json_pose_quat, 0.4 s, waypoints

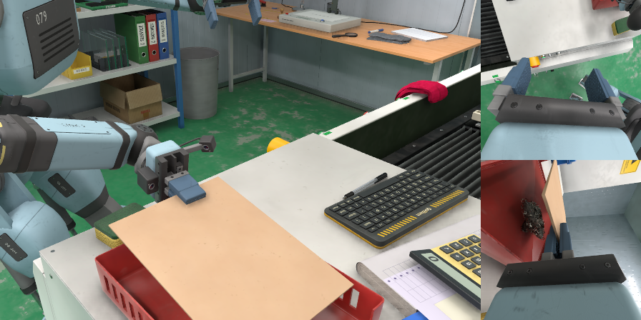R 537 -518 121, 66 -73 -16, 12 -12 99, 3. L 580 -58 312, 26 -59 -76, -91 -41 0, 94. Camera 644 -1145 527, -4 88 -47, 100 5 0
{"right": {"position": [0.537, -0.518, 0.121], "rotation": [0.604, 0.710, 0.278, 0.231], "gripper": 0.003}, "left": {"position": [0.580, -0.058, 0.312], "rotation": [0.186, 0.788, -0.511, 0.288], "gripper": 0.094}}

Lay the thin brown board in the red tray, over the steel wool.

{"right": {"position": [0.539, -0.519, 0.093], "rotation": [0.573, 0.735, 0.290, 0.216], "gripper": 0.000}}
